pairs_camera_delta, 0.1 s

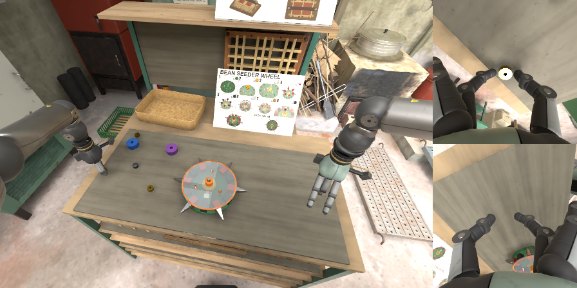R 358 139 668, 0 67 74, -43 67 -61, 34, tips 0 -27 145, 23 102 129, 0 25 147, -23 101 131. L -494 107 838, -1 67 75, 62 59 -52, 31, tips 0 25 145, 23 -103 129, 0 -23 146, -23 -101 131. Base. Head 0 48. Camera 731, 0 -67 -75

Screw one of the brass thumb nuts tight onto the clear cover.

R: position x=+0 y=+0 z=+0 grip=+1 thumb thumb_x=+0 thumb_y=+0 thumb_z=+0 index index_x=+0 index_y=+1 index_z=+0 middle middle_x=+0 middle_y=+0 middle_z=-1 ring ring_x=+0 ring_y=+2 ring_z=-2 | L: position x=-1 y=+2 z=+2 rotation rx=+0.1 ry=+0.0 rz=+0.1 grip=-2 thumb thumb_x=+0 thumb_y=-1 thumb_z=+0 index index_x=+0 index_y=+0 index_z=+0 middle middle_x=+0 middle_y=+2 middle_z=+0 ring ring_x=+0 ring_y=-2 ring_z=-2 | base forward=+0 left=+0 turn_left=+0.0
